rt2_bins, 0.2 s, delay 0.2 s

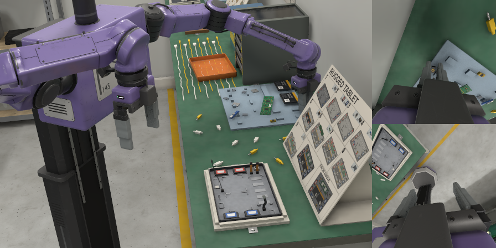R 370 -248 333, 0 0 -100, 0 -100 0, 94. L 478 583 28, 0 0 -100, -56 -83 0, 17. Base. Camera 1003 -1065 882, -47 75 -46, 87 49 -8

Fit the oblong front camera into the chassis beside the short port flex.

0 128 128 128 128 128 128 0 128 128 128 128 128 128 209 128 128 128
